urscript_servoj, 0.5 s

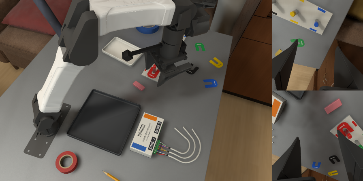R joints 39 34 63 84 90 -4, 348 -69 112, -1 -1 -100, -68 73 0, 75. L joints -1 24 73 82 88 0, 398 297 132, 2 -4 -100, -1 100 -4, 75. Camera 411 -508 675, -15 54 -83, 96 29 2
servoj([0.6850, 0.5873, 1.1011, 1.4666, 1.5723, -0.0657]) # right
rq_move(0) # right
servoj([-0.0095, 0.4221, 1.2662, 1.4374, 1.5338, 0.0059]) # left
rq_move(0) # left

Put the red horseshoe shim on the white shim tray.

servoj([0.8746, 0.7740, 0.9095, 1.4816, 1.5778, -0.2239]) # right
